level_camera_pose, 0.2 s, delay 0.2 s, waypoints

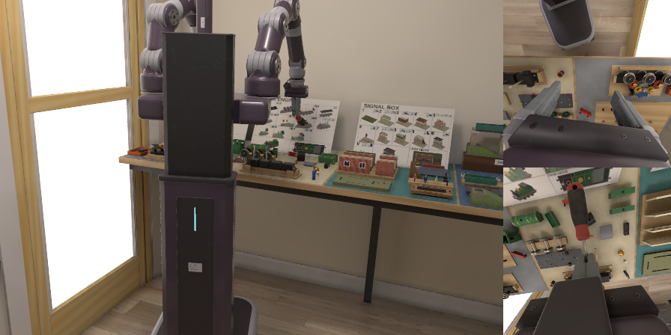R 206 280 2006, 3 100 7, 93 0 -38, 5. L -188 314 1909, 0 100 0, -85 0 53, 94. Base. Camera 507, 1 26 97, 100 -3 0
R552570751503600507593500462005 L453579727500600500415500553094 B500500500

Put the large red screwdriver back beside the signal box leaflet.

R552570751503600506593500462000 B485443500
